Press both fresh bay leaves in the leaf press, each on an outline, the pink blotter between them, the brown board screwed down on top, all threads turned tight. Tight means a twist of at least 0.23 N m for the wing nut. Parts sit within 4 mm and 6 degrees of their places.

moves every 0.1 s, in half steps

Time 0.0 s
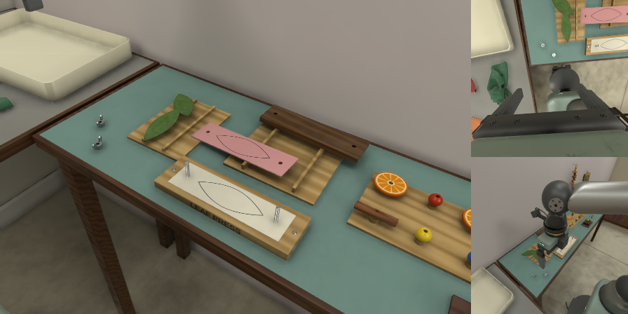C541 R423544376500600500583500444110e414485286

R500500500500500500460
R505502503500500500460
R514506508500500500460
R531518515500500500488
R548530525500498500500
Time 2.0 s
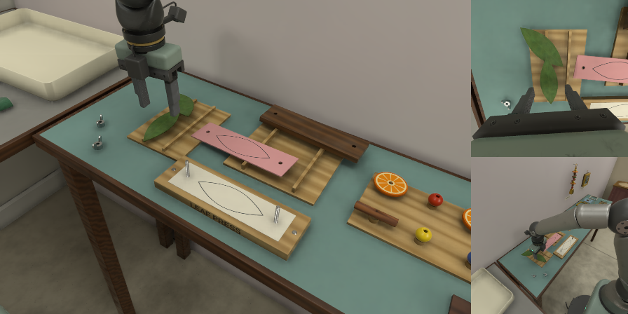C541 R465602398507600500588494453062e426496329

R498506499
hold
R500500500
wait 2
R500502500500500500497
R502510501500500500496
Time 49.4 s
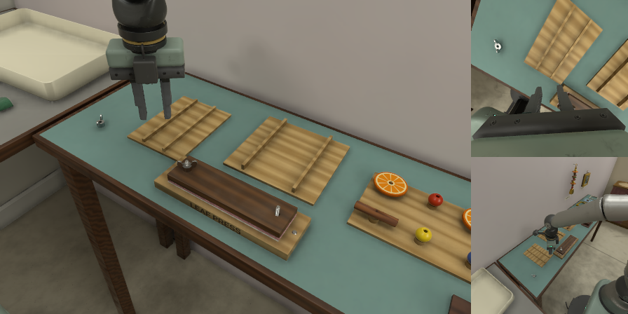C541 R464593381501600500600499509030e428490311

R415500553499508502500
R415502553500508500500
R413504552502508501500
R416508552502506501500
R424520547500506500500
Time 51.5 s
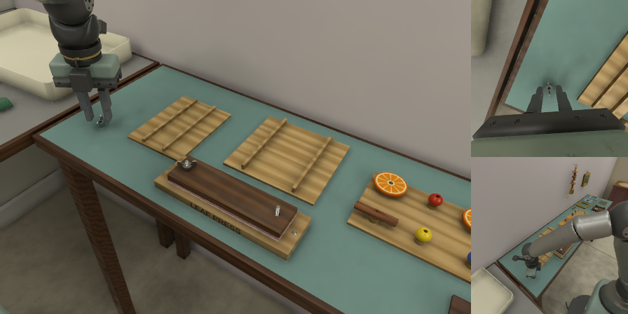C541 R433611401500600500600500500026e422497331

R500516500
hold
R500502500
R500502500500500500483
hold
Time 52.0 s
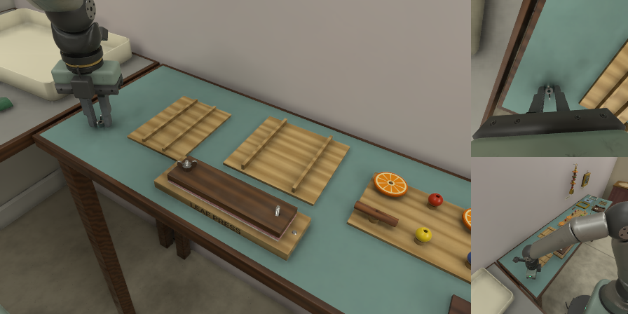C541 R433614401500600500600500500015e422498332

hold
hold
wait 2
R500490500
R500474500
R503450499
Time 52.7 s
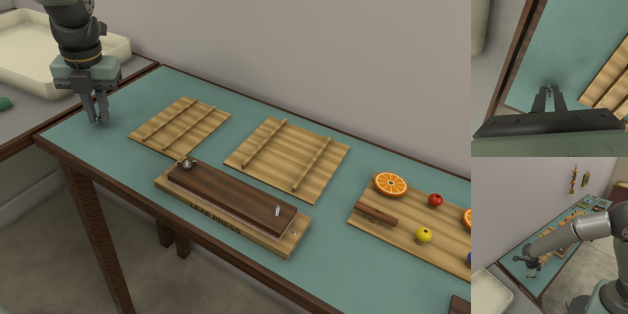C541 R433610401500600500600500500015e422497330

R508434493500498500500
R529428477500494500500
R551432462500492500500
R570452448500490500500
R580476439500486500500
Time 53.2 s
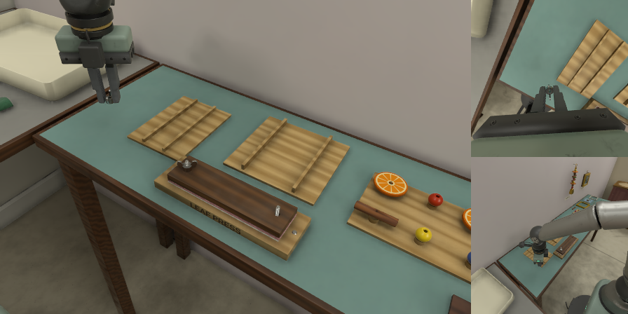C541 R446594391500600500600500507015e423491317

R584492435497484501500
R585498433498486499500
R586500436500486500500
R584500435500484500500
R584500435500484500500
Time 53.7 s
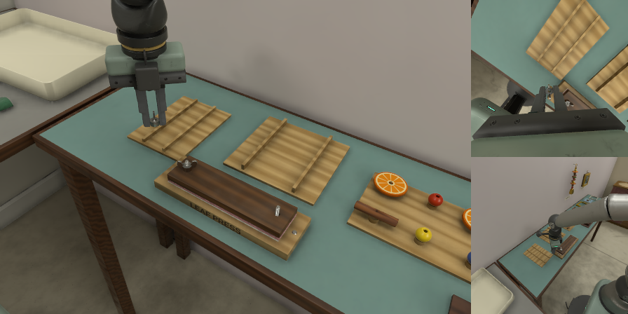C541 R469593373500600500598500522015e427489308

R585500433498486499500
R587500434498486499500
R586500436500486500500
R584500435500484500500
R584500435501484498500
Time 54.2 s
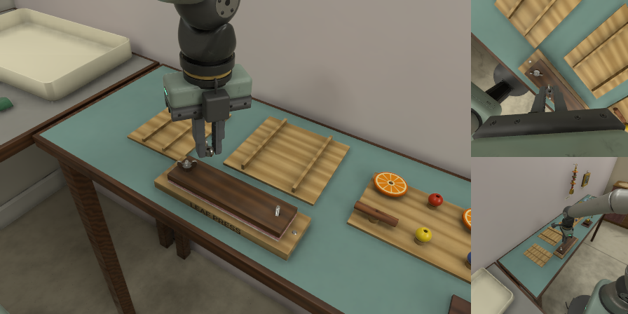C541 R493593355499600500593501536015e432489305

R584500435501486498500
R584502435498486499500
R578506443498490499500
R568510449500494500500
R550518459500496500500
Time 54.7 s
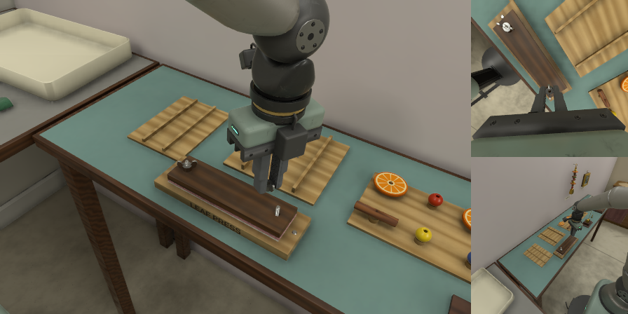C541 R514595339499600500590501544015e442491305

R533526475
R517524491
R506518497
R500508500
hold
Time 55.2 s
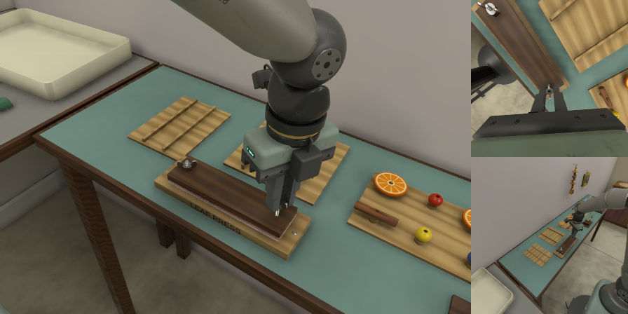C541 R517599336500600500589500545015e446493306

R499502502
hold
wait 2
R500502500
R501506503
R499506506
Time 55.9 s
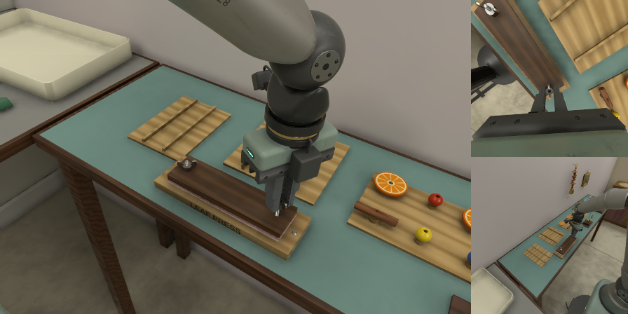C541 R517600337500600500589500545015e447493306

R494504503
R492504498
R495504493
R500504491
R505506496500500500500
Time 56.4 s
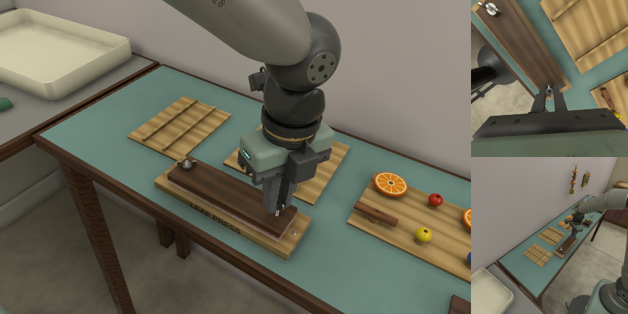C541 R516600336500600500589500545015e446493306

R509506500
R507506504500504500500
R502502508500508500500
R499500506501518498500
R498502503501528498500
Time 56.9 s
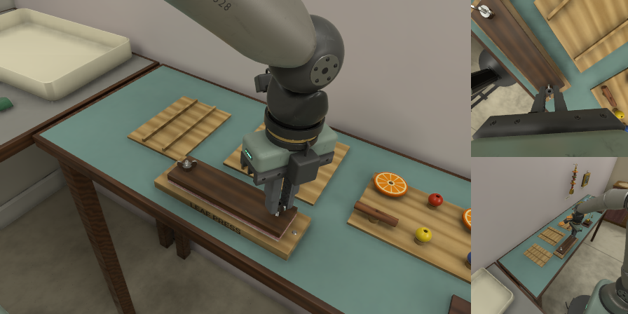C541 R517601337500600499592500538015e447494307

R497504501501534498500
R500508500500536500500
R500510500500534500500
R499510502500530500500
R499510502500520500500
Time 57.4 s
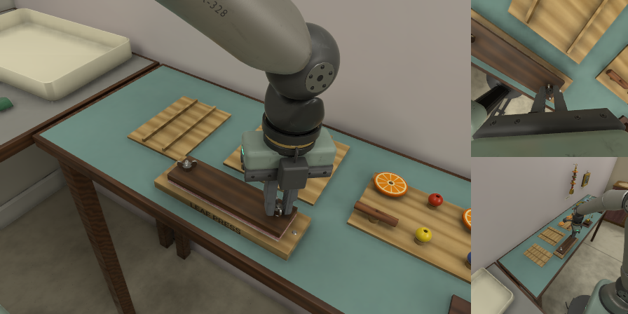C541 R516603336500600499600500508015e447494309

R499512502
R499508502
hold
hold
R499504502502500501521
R502500505
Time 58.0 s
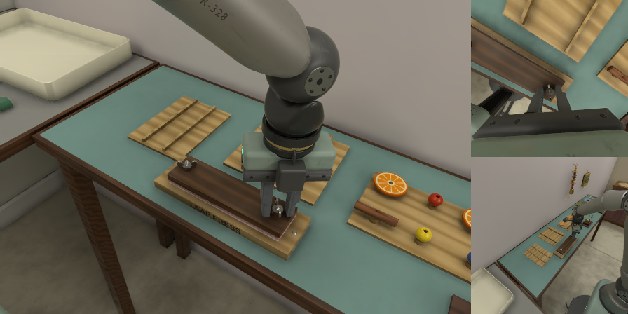C541 R516604337500600500600500504035e447494309

R509500521
R521498537e513514526
R536500529
R548500508
R541500480
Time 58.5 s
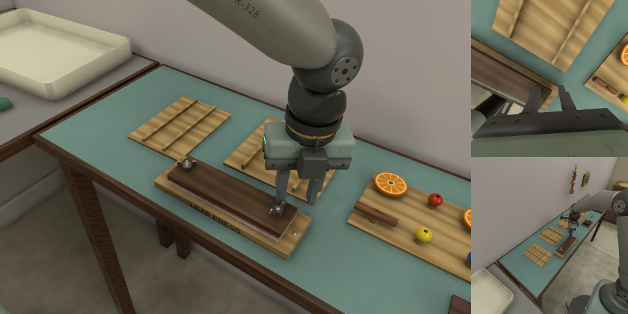C541 R525604342500600500600500504036e452498314

R524500461
R507498451
R492500452
R470500467
R453500490
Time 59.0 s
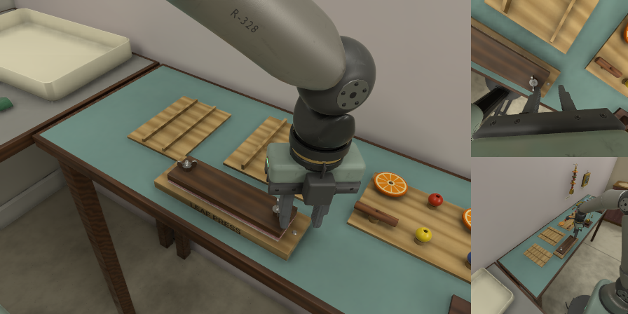C541 R523604331500600500600500504036e451496309

R459500516
R474500538
R491500550
R507500550
R530502533
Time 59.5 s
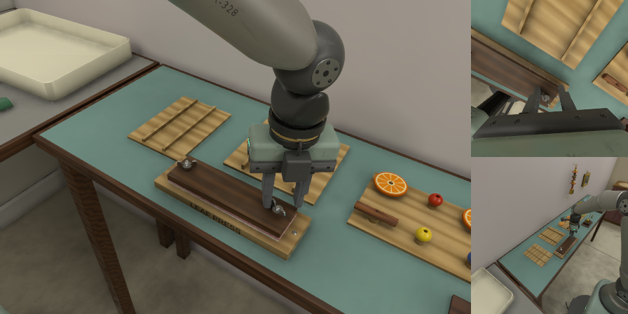C541 R519604342500600500600500505036e449496311

R547500510
R541500484
R526500462
R509500450
R495500451
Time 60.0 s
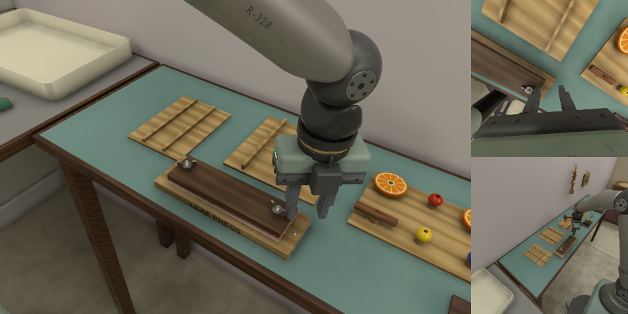C541 R527604334500600500600500504036e454498311

R470500467
R454500488
R457498515
R472500537
R491500550
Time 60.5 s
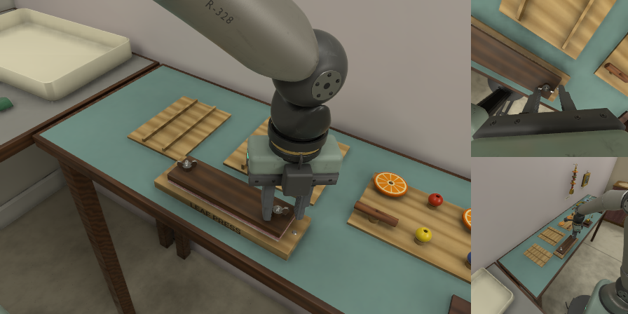C541 R518604336500600500600500504036e448494309

R507500550
R527502533
R545500514
R542500487
R528500463
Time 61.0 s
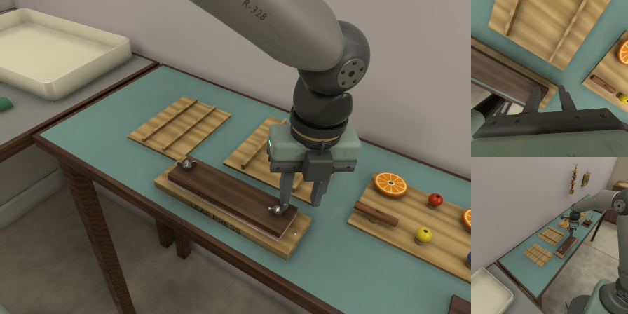C541 R526604340500600500600500504036e453498313

R511500451
R497500452
R473500467
R453500485
R456500512
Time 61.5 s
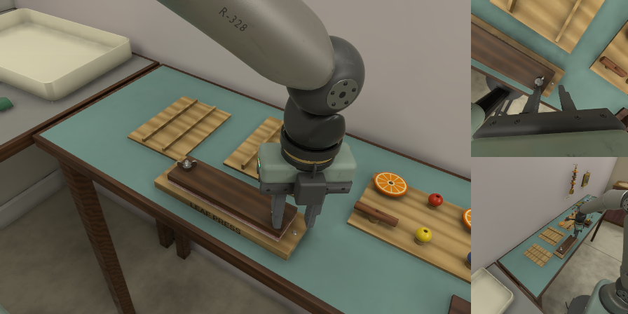C541 R520604332500600500600500504036e450495308

R472500534
R489500549
R504500550
R526500535
R544500515
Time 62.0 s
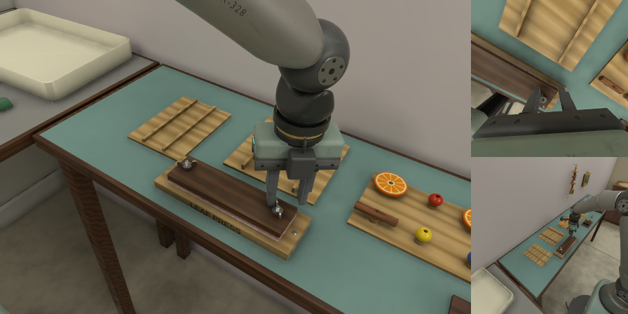C541 R521604342500600500600500504036e450496312

R544500488
R531500465e513504498
R513500452
R497500452
R475498463
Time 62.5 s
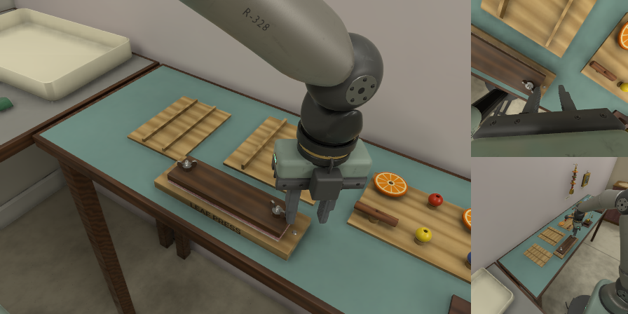C541 R526604332500600500600500504036e453497310

R454500484
R456500512
R470500534
R487500548
R501500551
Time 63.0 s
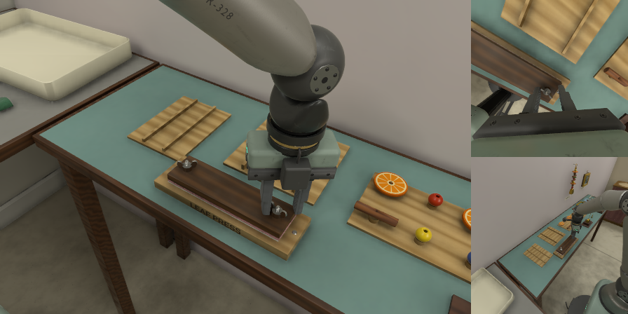C541 R518604339500600500600500504036e448495310

R525502537
R544500515
R544500488
R532500467
R516500451
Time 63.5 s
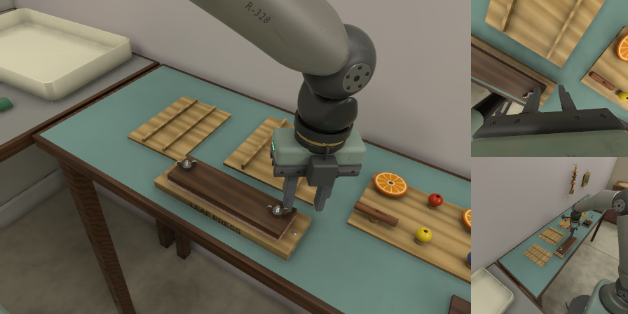C541 R527604338500600500600500504036e454498312

R502500451
R498498467
hold
hold
R500500500500500500508
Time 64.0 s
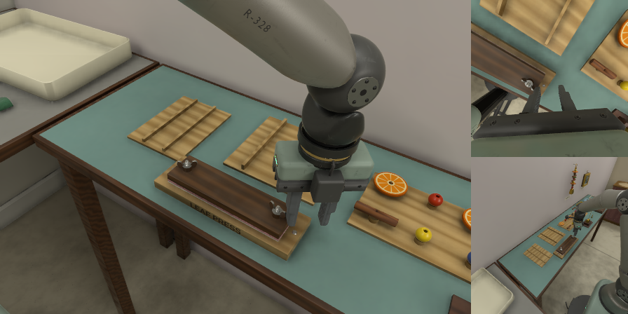C541 R527604332500600500600500504036e453497310

hold
hold
hold
hold
R496490503499498502500
R494476503499496502500
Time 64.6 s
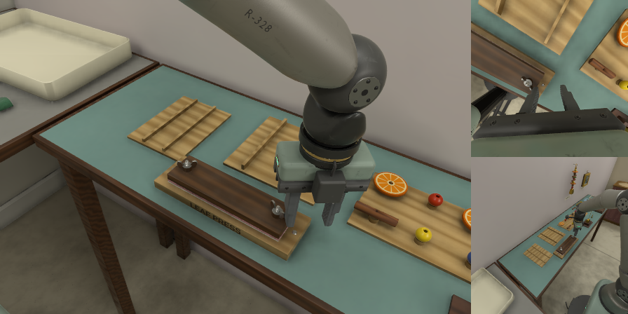C541 R527603332500600500600500505044e453497310

R480460512500484500500
R462458522500468500500
R437472538500450500500
R418488553500436500500
R409498557500432500500
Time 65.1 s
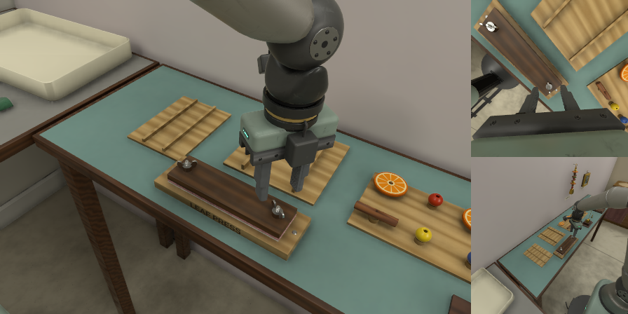C541 R514595340501600500591499540044e443492306

R406500557499430502500
R407500556499430502500
R409500557502432501500
R412506554502436501500
R421514547499442502500
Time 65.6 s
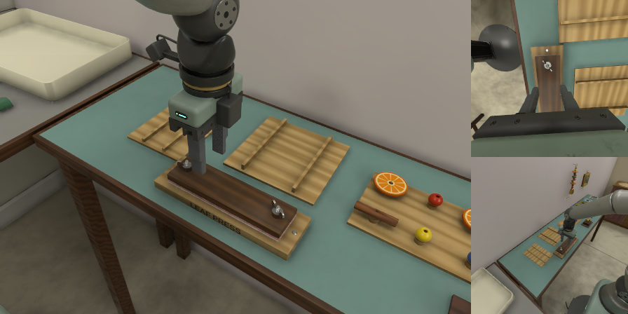C541 R488596356501600500548500588044e433489303

R448530531499458502500
R478542515500476500500
R493538505502490501500
R497524501
R501512498
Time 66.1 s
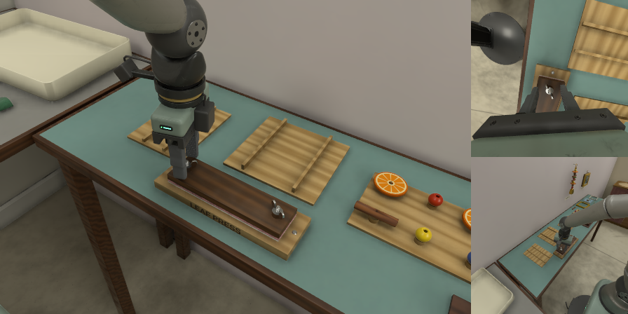C541 R481604360500600500527500596044e434490307

hold
hold
R502500501
hold
hold
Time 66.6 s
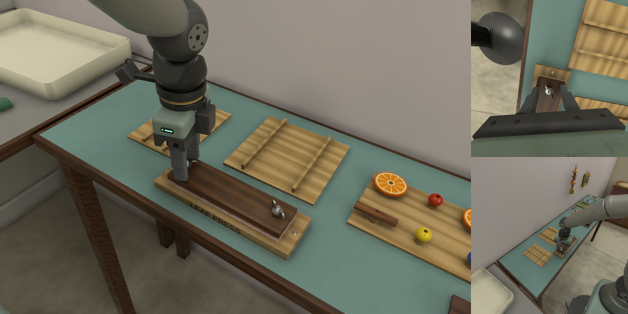C541 R481605360500600500528500596044e435490307

R500500500500500500460
R500500500500500500460
R500500500500500500475
hold
R500500500500506500500
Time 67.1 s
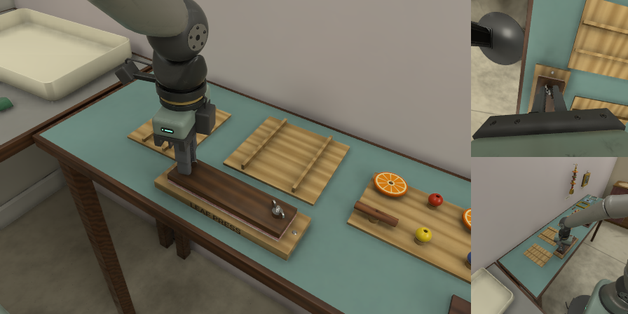C541 R481605360500600500528500596014e435490307

R500500500498540499500
R500500500498574499500
R500500500500590500500
R500500500500592500500
R500500500500592500500
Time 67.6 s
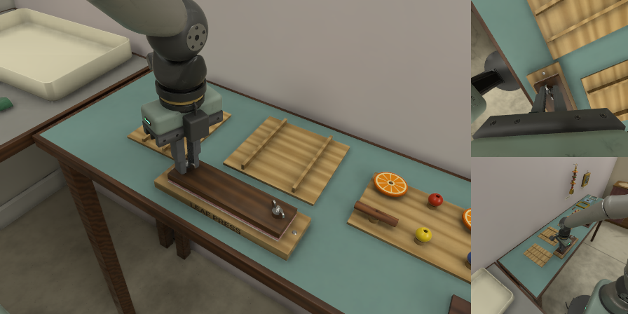C541 R481605360500600500585500553014e433490308

R500500500500594500500
R500500500500594500500
R500500500500594500500
R500500500500594500500
R500500500500594500500
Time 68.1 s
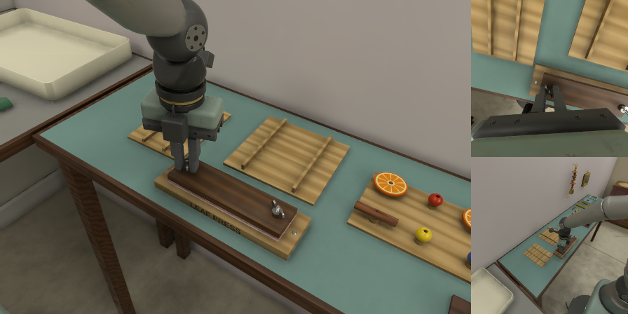C541 R481605360500600500595500468014e432490310

R500500500500592500500
R500500500500594500500
R500500500500594500500
R500500500500592500500
R500500500500578500500
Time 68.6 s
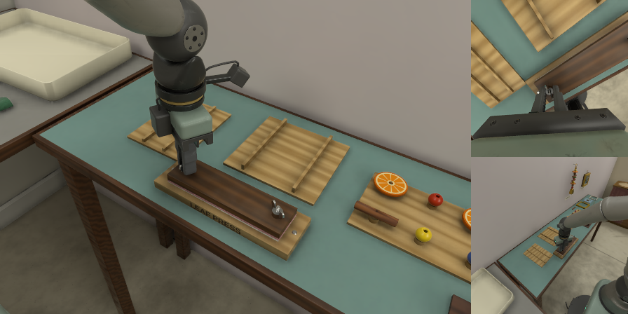C541 R481605360500600500539500408014e430490311

R500500500500560500500
R500500500500534500500
hold
R500500500500504500500
hold
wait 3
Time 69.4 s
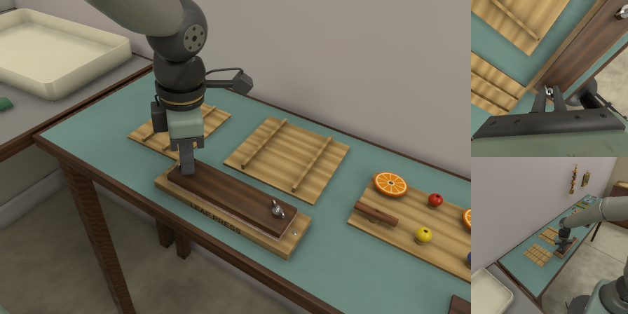C541 R481605360500600500520500402014e429490312

R500500500500502500530
hold
hold
hold
R500498500
R500490500
